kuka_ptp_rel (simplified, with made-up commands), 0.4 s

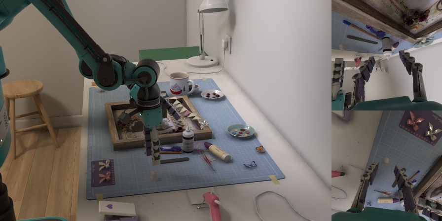R joints 15 50 141 1 88 -27, 598 -330 87, 3 1 -100, -19 98 1, 48. L joints -20 57 156 27 43 -31, 682 -138 103, 59 -54 -61, 64 77 -5, 74. Torso joints 176. Camera 481 -1421 724, 13 90 -41, 99 -15 -2

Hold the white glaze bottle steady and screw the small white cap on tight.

R: PTP_REL {A1 -0.11, A2 0.50, A3 -0.03, A4 -0.24, A5 0.29, A6 -1.26}
R: GRIP(45.1)
L: PTP_REL {A1 -0.01, A2 0.37, A3 -0.26, A4 -0.04, A5 0.40, A6 -1.84}
